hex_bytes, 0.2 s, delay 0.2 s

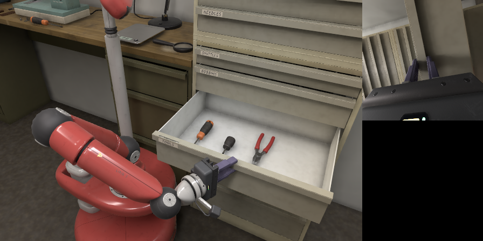R 139 577 580, 81 0 58, 0 100 0, 22. Camera 1301, 0 59 81, 100 1 0

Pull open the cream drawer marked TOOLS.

80A8007EF8027EE802945
